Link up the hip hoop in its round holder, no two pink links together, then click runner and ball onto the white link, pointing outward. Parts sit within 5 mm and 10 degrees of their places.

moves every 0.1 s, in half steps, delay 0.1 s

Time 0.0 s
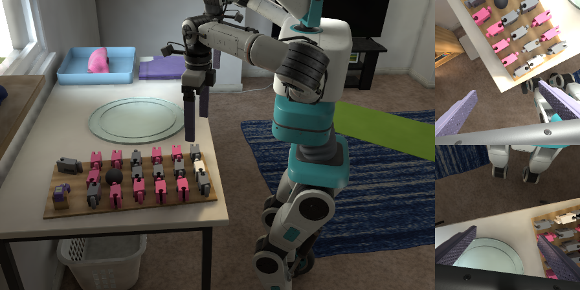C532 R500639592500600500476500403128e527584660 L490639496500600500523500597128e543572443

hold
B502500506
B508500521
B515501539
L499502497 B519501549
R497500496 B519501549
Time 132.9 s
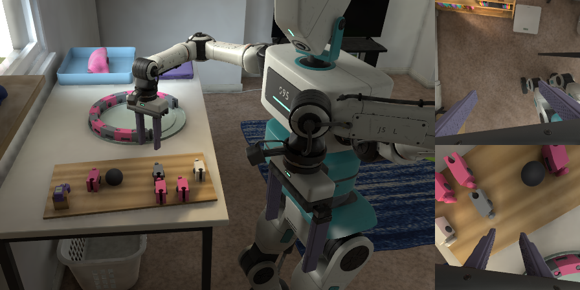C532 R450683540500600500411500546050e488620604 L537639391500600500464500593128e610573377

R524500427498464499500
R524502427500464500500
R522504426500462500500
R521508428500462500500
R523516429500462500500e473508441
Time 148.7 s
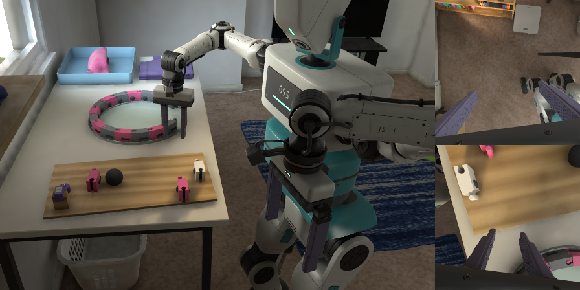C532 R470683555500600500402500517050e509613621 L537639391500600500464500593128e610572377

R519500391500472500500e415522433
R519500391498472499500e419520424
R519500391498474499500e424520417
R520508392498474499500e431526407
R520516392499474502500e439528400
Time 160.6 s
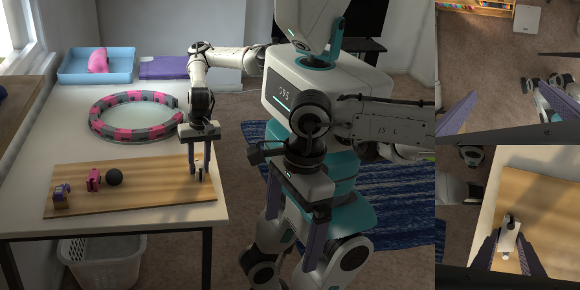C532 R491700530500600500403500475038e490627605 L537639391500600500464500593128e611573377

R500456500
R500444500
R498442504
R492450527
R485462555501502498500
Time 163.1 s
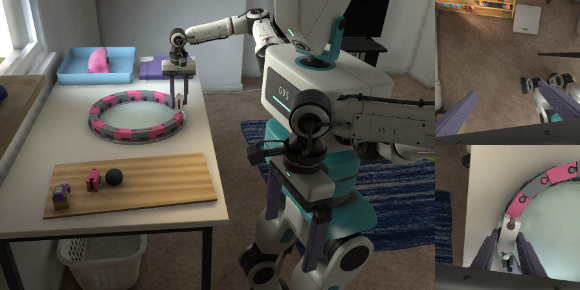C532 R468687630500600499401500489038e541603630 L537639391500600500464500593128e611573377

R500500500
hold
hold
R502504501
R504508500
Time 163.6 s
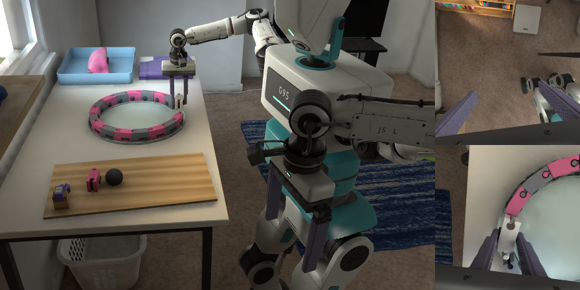C532 R468687631500600500401500489038e541603630 L537639391500600500464500593128e611573377

R504508500
R502510501
R500516500
R498524499
R500534500
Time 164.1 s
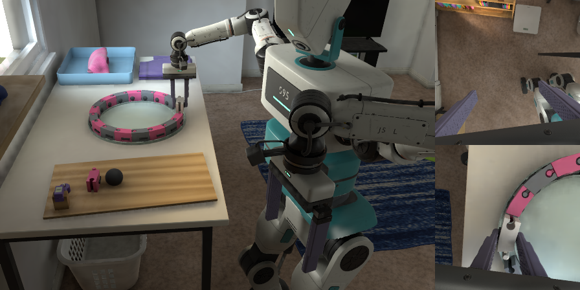C532 R468691631500600500401500489038e541603630 L537639391500600500464500593128e610573377

R500544500
R501542498
R501532498
R500518500
hold
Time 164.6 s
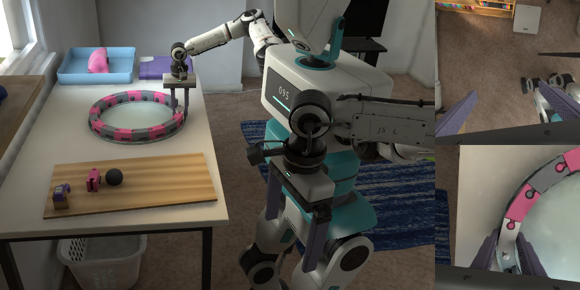C532 R468700631500600500401500489038e538603630 L537639391500600500464500593128e611573377

hold
hold
R500504500500500500512
hold
hold
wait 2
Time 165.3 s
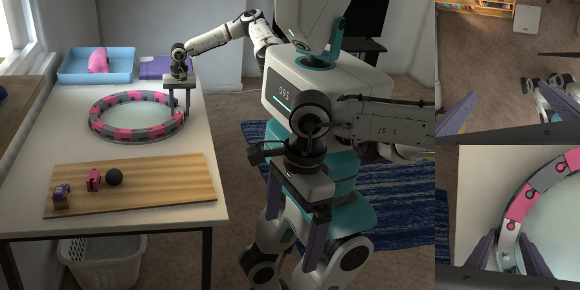C532 R468701631500600500401500489050e537604630 L537639391500600500464500593128e611573377

hold
R500480500
R500446500
R493426488e513500502
R481430465
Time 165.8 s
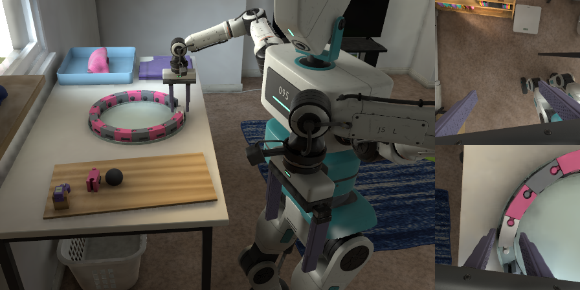C532 R468693631500600500401500489050e539603630 L537639391500600500464500593128e610573377

R469448439501500498491
R459468418
R454484407
R451494403
R452500402497498501500
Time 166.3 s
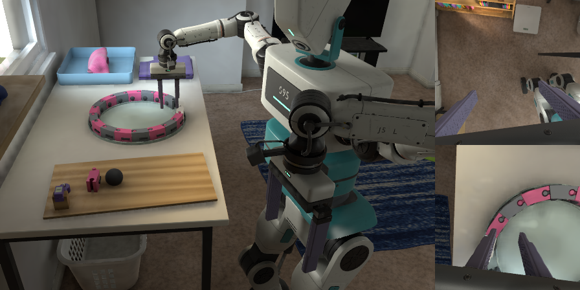C532 R458683611501600501401501489041e532605629 L537639391500600500464500593128e610572377

R451500403
R451500403
R449500402
R451500403
R451500403
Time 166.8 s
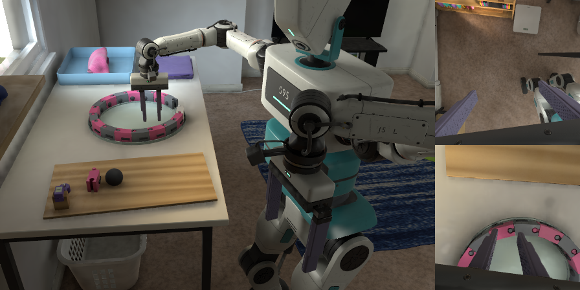C532 R445683584501600500401501489041e512612623 L537639391500600500464500593128e610572377

R451502403e422520445
R451502403e427514440
R451500403500498500500
R453500404
R452500402
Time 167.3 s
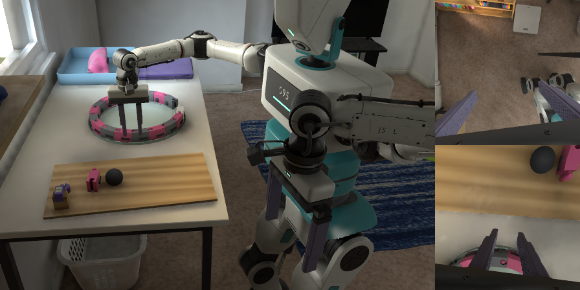C532 R431683558501600500401501488041e491618607 L537639391500600500464500593128e610573377

R452500402
R451500403
R451502403
R453508404
R452518406501498503500
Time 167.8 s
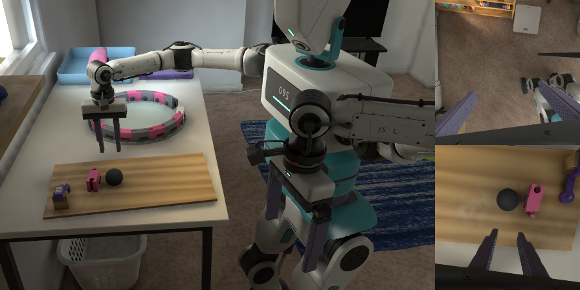C532 R418683531502600500401502488041e475620582 L537639391500600500464500593128e611572377

R457526418
R465530434
R478524458
R491512482
hold
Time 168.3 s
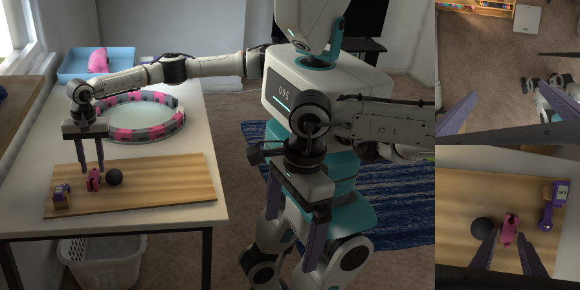C532 R409689513501600501401501487041e469621557 L537639390500600500464500593128e611572377

hold
hold
R496502503497500501500
R496508505
R496524503499502502500
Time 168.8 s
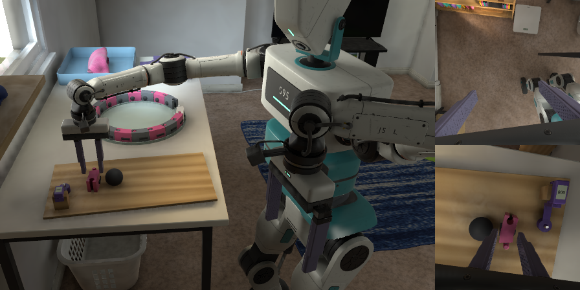C532 R409690514500600500401500487041e470622558 L537639390500600500464500593128e611573377

R497538501
R500542500
R500536500
R500522500
R500518500500500500460
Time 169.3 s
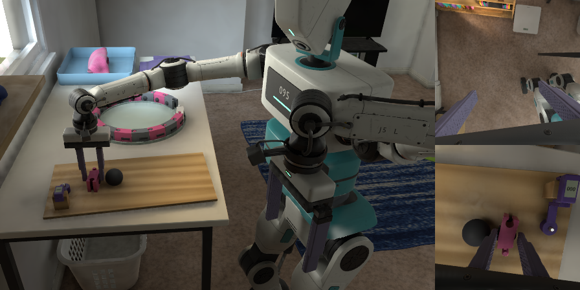C532 R408697514500600499401499488041e470625557 L537638391500600500464500593128e610573377

hold
hold
hold
R498500499
R498482499
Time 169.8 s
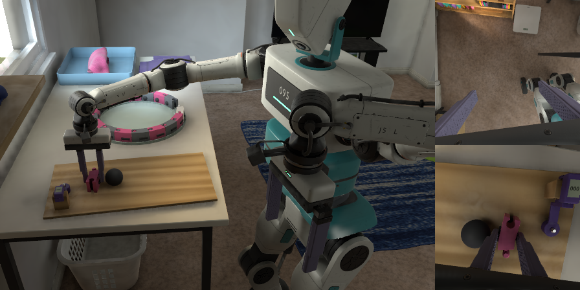C532 R409699514500600500401500488038e470626557 L537639391500600500464500593128e610573377

R498460499
R500442500
R502438505
R511448528500498500500
R523462553500496500500
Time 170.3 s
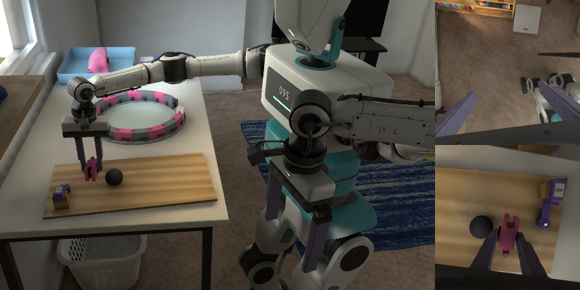C532 R409687515499600499401499488038e470621559 L537639390500600500464500593128e611573377

R533476580498494499500
R537488593499492497500
R542496598501492498500
R544500599501492498500
R542500598501494498500
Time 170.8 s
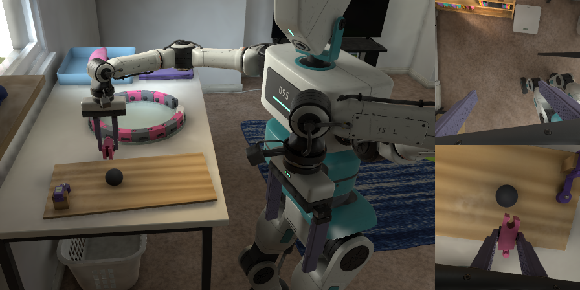C532 R418682538498600499402498481038e476620584 L537639391500600500464500593128e611573377

R541502599501494498500
R541502599501492498500
R542502598499492497500
R540500597501492498500
R541500599501492498500
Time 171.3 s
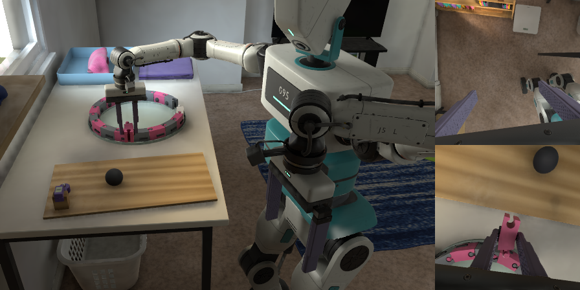C532 R430683565499600499403499475038e490618607 L537639391500600500464500593128e611573377

R541500599500494500500
R541500599500494500500
R540500597500492500500
R540500597501492498500
R541502599501494498500
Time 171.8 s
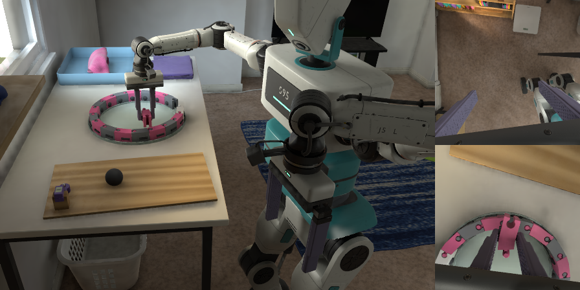C532 R441683592499600499405499468038e509613621 L537639391500600500464500593128e611573377

R541502599500494500500
R541500599500492500500
R542500598501492498500
R542502598503494499500e551484513
R539502599502494501500e546490511
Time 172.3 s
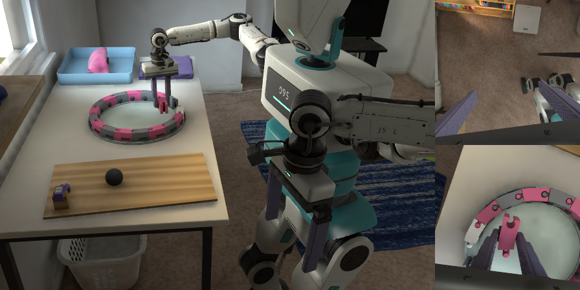C532 R453683619500600499408500461038e525607628 L537639391500600500464500593128e611573377

R539508599500492500500
R539518594500492500500
R534524578503494499500
R523522558503496499500
R513512533
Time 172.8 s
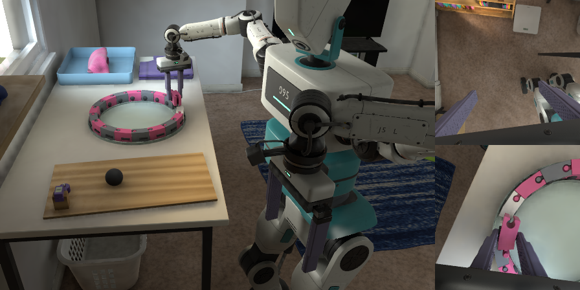C532 R463687643500600499410500456038e535604630 L537639391500600500464500593128e611572377

hold
R500500500500500500500
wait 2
R500498500500502500500
R501500498
R501510498500502500500
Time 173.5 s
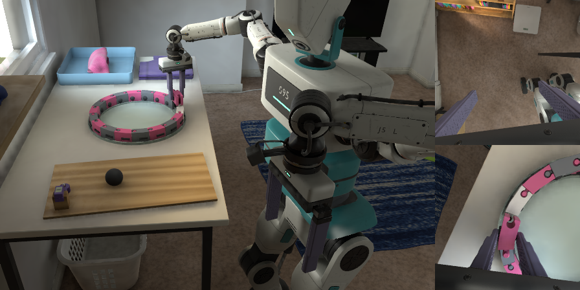C532 R464688646500600500410500456038e535604630 L537639391500600500464500593128e610572377

R502522501
R500536500
R500548500
R498542499
R498532499
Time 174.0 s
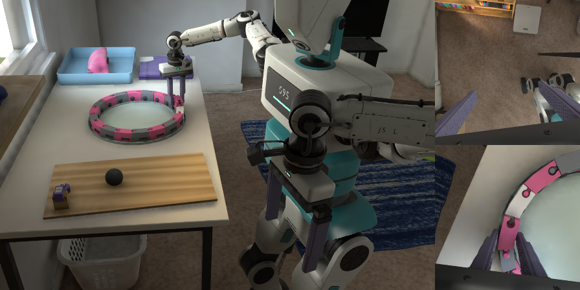C532 R464695646500600500410500456038e533605630 L537639391500600500464500593128e611572377

R500516500
R500506500
hold
hold
R500502500500500500512
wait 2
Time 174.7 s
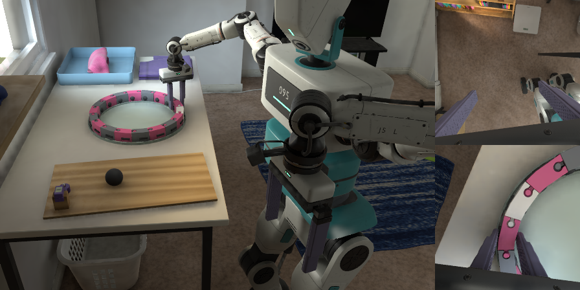C532 R464700646500600499410500456038e532605629 L537639391500600500464500593128e610572377

hold
R500480500
R500446500e521498503
R494426488502498501500
R486426464502492501500
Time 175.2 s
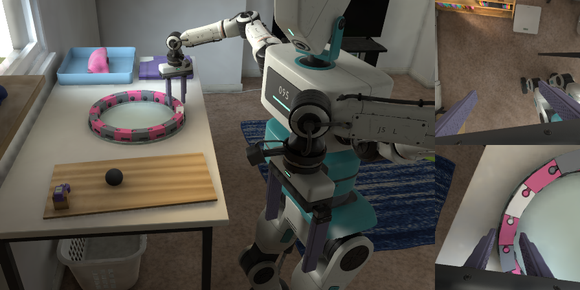C532 R464692645500600500410500456050e534605630 L537639391500600500464500593128e610572377

R474442439504486502514
R464462418505480503500
R459482405505476503500
R457494400505476504500
R455498399505476504500
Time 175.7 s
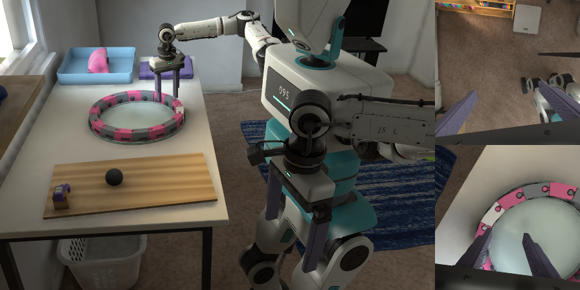C532 R455681625497600504419500442064e532605629 L537639391500600500464500593128e610572377

R455500399505476504500
R455500399505476504500
R455500399504476506500
R455500399504476506500
R455500399504476506500
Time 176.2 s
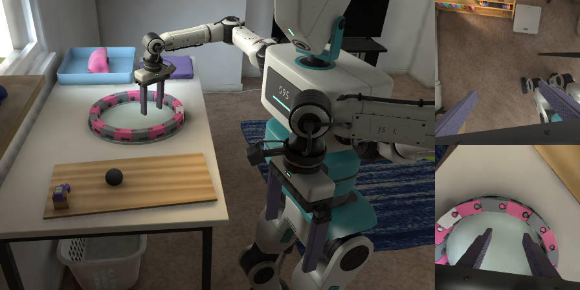C532 R443681598491599508434500425064e518610626 L537639391500600500464500593128e610572377

R454498398504476506500
R456498397504474506500
R456498397504474506500e435518456
R455500399503476508500
R454500398503476508500
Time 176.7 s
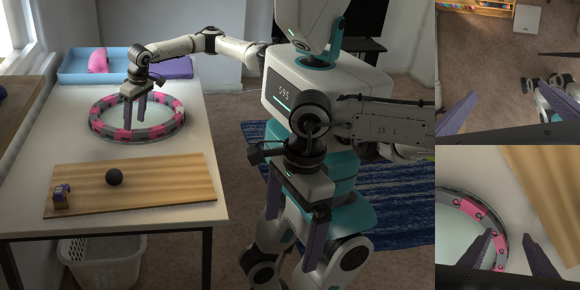C532 R430680570484598508454500411064e500616615 L537639391500600500464500593128e610573377

R454500398501476507500
R454498398501476507500
R456498397503476508500
R456500397503476508500
R456500397501476507500
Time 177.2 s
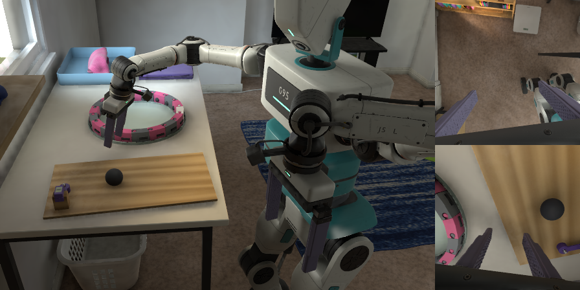C532 R418680541476597506475500403064e483620597 L537639391500600500464500593128e611573377

R454498396500476509500
R454498396500476509500
R456498397500474509500
R456498397498474508500
R454500396498476508500
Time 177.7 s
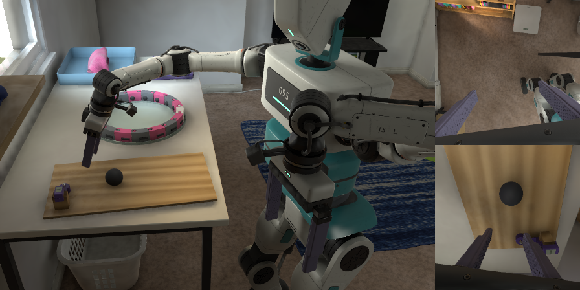C532 R406680513468595501498500400064e472621575 L537639391500600500464500593128e611573377

R455504394498476508500
R459506405498478508500
R466510424498482508500
R478508449499488506500
R491504478
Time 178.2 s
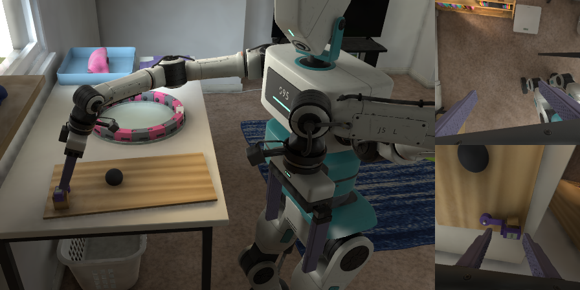C532 R395681488464593493518500402064e469621551 L537639390500600500464500593128e610573377

hold
hold
hold
R490534502
R479564501498498499500
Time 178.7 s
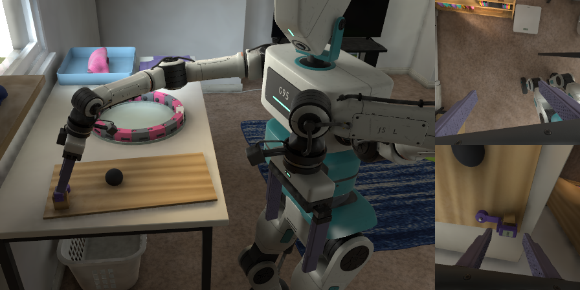C532 R394682487463592493519500402064e470621548 L537639391500600500464500593128e611573377

R480562499
R486538498500500500500
R493518497
hold
hold
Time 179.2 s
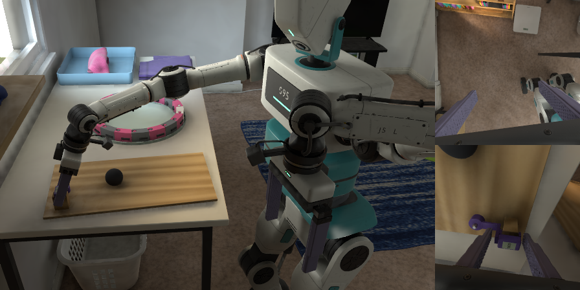C532 R390694487464593492519499402064e471626542 L537639391500600500464500593128e611573377

R499500502500500500460
R499500502500500500460
R500500500500500500460
hold
R500500500500500500460
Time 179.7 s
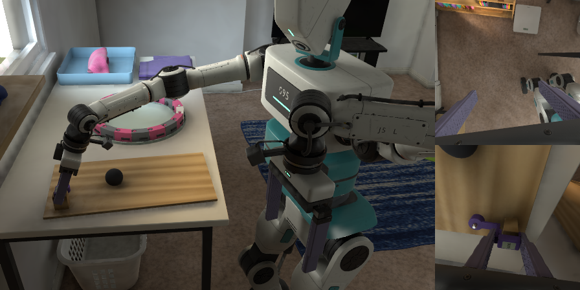C532 R390694487463593492519500402048e471626542 L537639391500600500464500593128e611573377

R500500500500500500490
R500498500500500500490
R500486500500500500490
R500474500
R500466500
R503462504500502500500
R512458526500508500500
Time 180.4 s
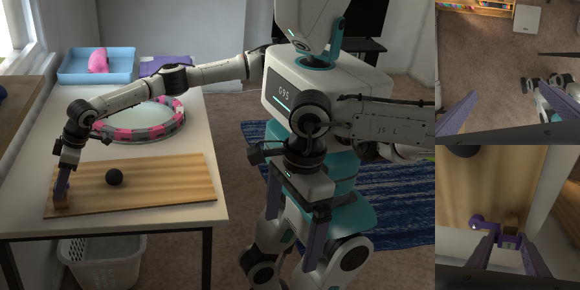C532 R390689487463593492519500402048e470624543 L537639391500600500464500593128e611573377

R526458552500516500500
R540468579500524500500
R548482594501530498500
R554496601499532497500
R555502604499534497500
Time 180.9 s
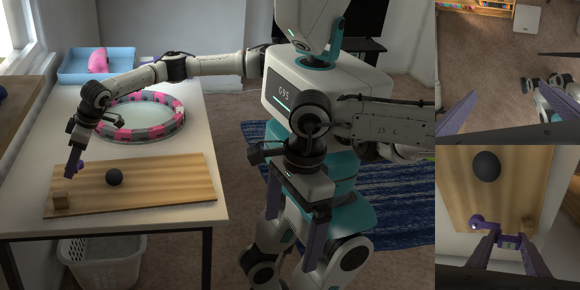C532 R398680502462592499502499400048e470621563 L537639391500600500464500593128e610573377

R554502606501534498500
R553502603502534496500
R555504602502534496500
R555502604501534498500
R555502604501534498500
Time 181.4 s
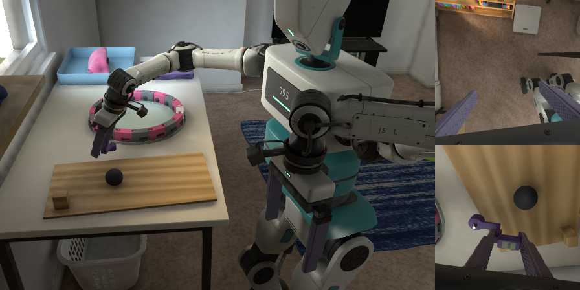C532 R413680530464593510471499404048e477621587 L537639391500600500464500593128e611573377

R555502604501534498500
R555504602501534498500
R555502602499534497500
R555500602499534497500
R555500602501532498500
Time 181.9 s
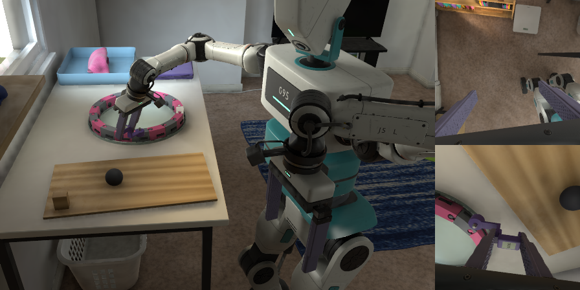C532 R428680558469593521443499418048e491619607 L537639391500600500464500593128e611573377

R555502602501532498500
R554502601501534498500
R554500601501534498500
R554500599501532498500
R554500599500532500500
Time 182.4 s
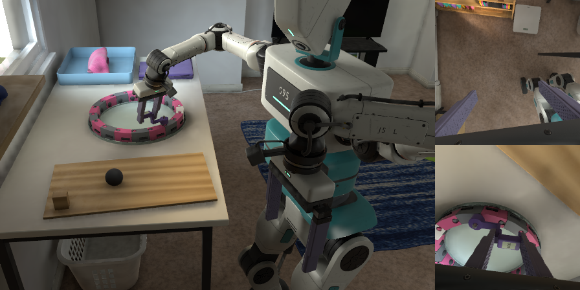C532 R443680586477593529420500440048e509614621 L537639391500600500464500593128e611573377

R556500600500534500500
R556500600501534498500
R557502598501532498500
R554508599503532499500
R553516594502532501500e560480509
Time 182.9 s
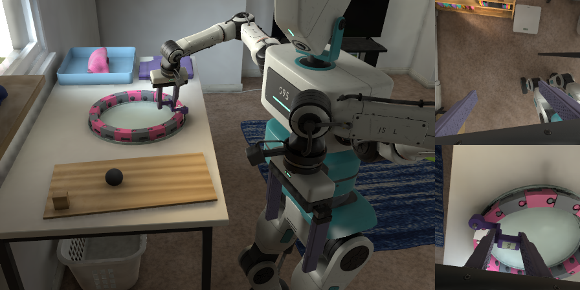C532 R458681613488593534406500467048e530605629 L537639391500600500464500593128e611573377

R544520579500528500500e544492506
R533520560500520500500
R518512533501510498500
R506504510
hold
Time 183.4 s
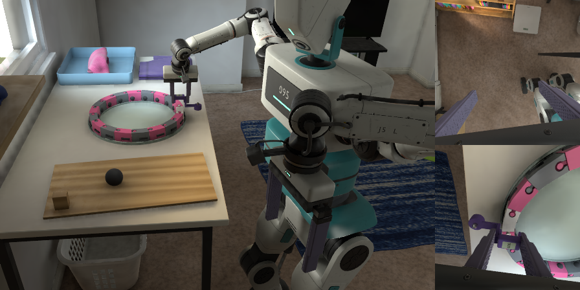C532 R469685632496593536401500488048e540602630 L537639391500600500464500593128e611572377

hold
hold
R501512498501500503500
R502526496
R503532499
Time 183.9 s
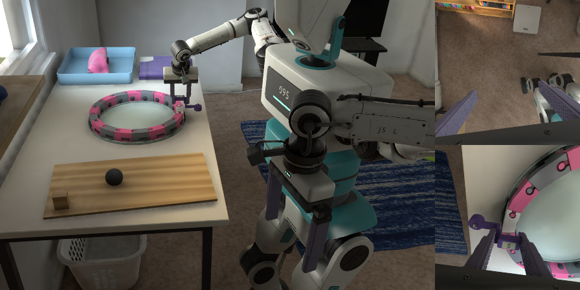C532 R469687632495593537401499488048e540602630 L537639391500600500464500593128e611572377

R500532500
R500528500
R500520500
R500516500
R500514500
